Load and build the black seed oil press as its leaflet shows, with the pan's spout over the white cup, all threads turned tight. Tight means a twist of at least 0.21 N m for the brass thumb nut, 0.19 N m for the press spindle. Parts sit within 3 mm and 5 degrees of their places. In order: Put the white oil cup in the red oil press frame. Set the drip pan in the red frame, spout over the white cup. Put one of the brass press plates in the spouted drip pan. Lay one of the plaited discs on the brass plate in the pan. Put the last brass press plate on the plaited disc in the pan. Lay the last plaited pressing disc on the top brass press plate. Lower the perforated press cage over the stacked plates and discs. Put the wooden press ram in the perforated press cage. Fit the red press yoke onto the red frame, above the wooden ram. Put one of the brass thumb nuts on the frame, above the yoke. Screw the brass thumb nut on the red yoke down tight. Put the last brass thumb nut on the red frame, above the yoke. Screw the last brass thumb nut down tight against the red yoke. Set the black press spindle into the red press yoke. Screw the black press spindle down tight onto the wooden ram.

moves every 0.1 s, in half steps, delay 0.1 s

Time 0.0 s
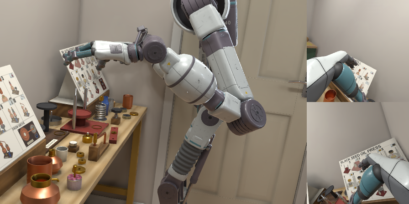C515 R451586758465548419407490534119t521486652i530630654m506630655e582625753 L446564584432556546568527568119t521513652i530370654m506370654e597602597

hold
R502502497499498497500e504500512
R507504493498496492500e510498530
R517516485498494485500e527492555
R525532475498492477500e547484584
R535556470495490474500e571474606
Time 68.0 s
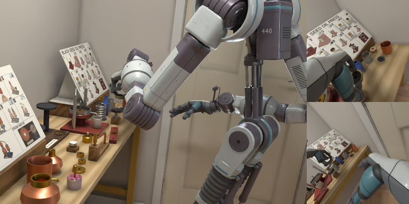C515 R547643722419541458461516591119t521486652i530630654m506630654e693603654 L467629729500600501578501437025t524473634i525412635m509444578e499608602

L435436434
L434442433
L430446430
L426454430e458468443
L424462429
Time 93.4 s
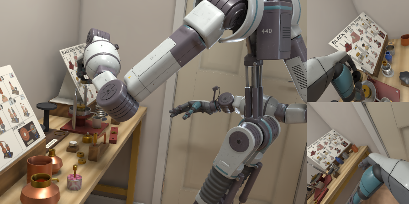C515 R547643722419541458461516591119t521486652i530630654m506630654e693604654 L429610694500600501565501424025t525473633i525412635m509444578e479592570

L490572486
L498554496
L501532498
L502514501
L502506501
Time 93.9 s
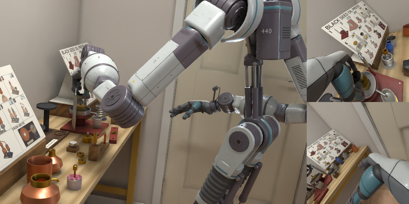C515 R547643722419541458461516591119t521486652i530630654m506630654e693604654 L426625689500600500565500424025t525473633i525412635m509444578e484594565

hold
L500500500
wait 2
L501506498
L504512498
L504518498
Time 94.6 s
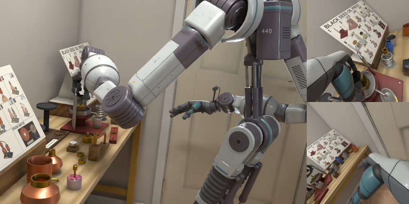C515 R547643722419541458461516591119t521486652i530630654m506630654e693604654 L426627689500600500565500424025t525473633i525412635m509444578e485595565

L500518500
L500520500
L500522500
L500518500
L500512500
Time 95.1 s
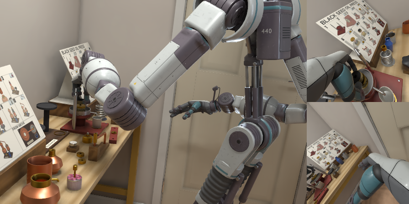C515 R547643722419541458461516591119t521486652i530630654m506630654e693604654 L426632689500600500565500424025t525473633i525412635m509444578e486596564

hold
L500502500
hold
hold
Lt501496499i501506498
Lt499500500i500501500
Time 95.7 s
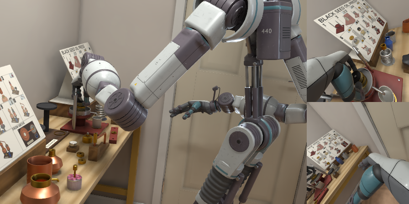C515 R547643722419541458461516591119t521486652i530630654m506630654e693604654 L426633689500600500565500424025t525473633i525412635m509444578e487596564

Lt500501500i500499500
hold
Lt500501500
Lt500502500i500499500
Lt500503500i500498500
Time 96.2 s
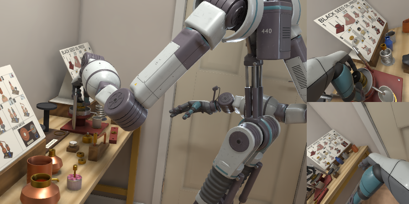C515 R547643722419541458461516591119t521486652i530630654m506630654e693604654 L426633689500600500565500424027t525475634i525410636m509444578e487596564

Lt500503500
Lt500501500i500498500m500500501
Lt500499500m500501506
L500496500m500502509
L500488500m500502509
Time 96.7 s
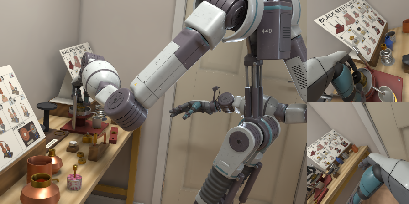C515 R547643722419541458461516591119t521486652i530630654m506630654e693604654 L426633689500600500565500424030t525477634i525408636m509445582e487596564

L500478500m500500507
L500466500m500500505
L500464500m500500504
L500470500
L500484500
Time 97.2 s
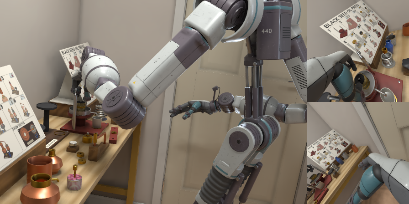C515 R547643722419541459461516591119t521486652i530630654m506630654e693604654 L426626689500600500565500424029t525476634i525408636m509446592e485595564

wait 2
L500500500
hold
Lt500500501i499499502m500500501
Lt500505509i500491511m499498514
Lt500518518i502477518m498485539
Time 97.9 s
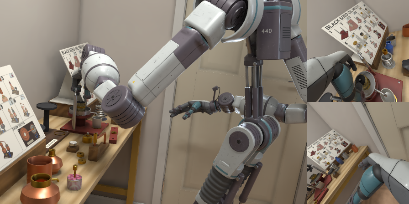C515 R547643722419541458461516591119t521486652i530630654m506630654e693604654 L426625689500600500565500424030t525476635i524407637m509446594e484594565

Lt498531517i505469515m499451556
Lt500530509i507475506m501435546
Lt498519501i507488500m502446521
Lt498507499i505496499m502467504
Lt498503499m501484499
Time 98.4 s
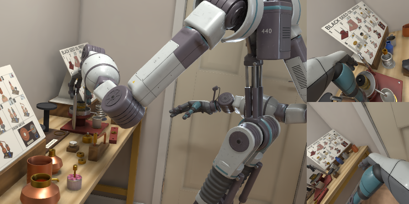C515 R547643722419541458461516591119t521486652i530630654m506630654e693604654 L426625689500600500565500424115t523512653i532373654m508381655e484594565

hold
hold
L500490500t499496501i500504501m500504500
L502476504502504501500t499492501i500507501m500509500
L507458516504510505500t500489501i500510501m500511500
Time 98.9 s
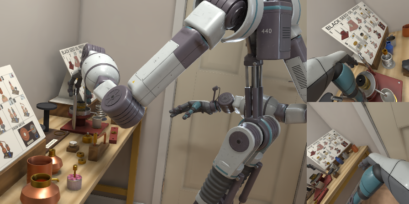C515 R547643722419541458461516591119t521486652i530630654m506630654e693604654 L426623689500600500565500424119t522511653i534373654m509372654e484594565

L513448529509516508500t500489500i500510500m500511500
L519448545513520513500t500489500i500510500m500511500
L524456555517524518500t500489500i500510500m500511500
L527464562520526522500t500489500i500510500m500511500
L525472563520526522500t500495500i500510500m500505500
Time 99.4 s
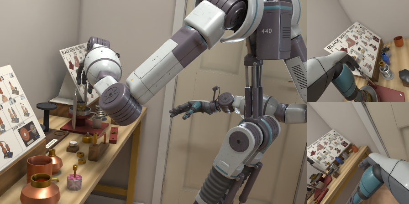C515 R547643722419541458461516591119t521486652i530630654m506630654e693604654 L431611700489599512550516415084t521494653i534389655m509390654e482593566

L527478566515526521500t500496500i500504500m500505500
L528482572511528521500t500497500i500504500m500504500
L530484580504532517500i500500499m500502500
L529486586497536512500t500501500m500501500
L529490589495536508500t500499500i500501500
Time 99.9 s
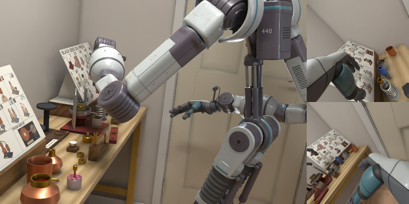C515 R547643722419541459461516591119t521486652i530630654m506630654e693604654 L437605720477594525521530407070t522487653i533397654m509397654e480593574

L529496586493536507500t500494500i500504501m500504500
L529502586492536509500t500499500i500501500m500501500
L529504586492536509500t500497500i500502500m500502500
L529512586491536506500t500502500i500499500m500499500
L527522585488534504500
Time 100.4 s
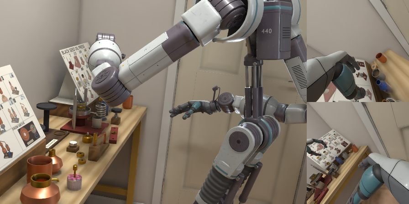C515 R547643722419541459461516591119t521486652i530630654m506630654e693604654 L445605744477594525487523404066t522485653i533399654m509399654e471585595

L524530579484532499500
L521536572479530492500
L516544562477526488500
L512554552476526485500
L508566543476524485500
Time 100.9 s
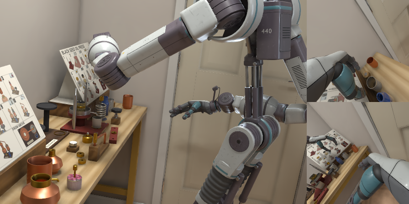C515 R547643722419541459461516591119t521486652i530630654m506630654e693604654 L451616763488598513461508408068t521486653i534398655m509398654e468576622

L507572535479524485500
L503576521484520488500
L501570510490516494500
L501554503
L500532500
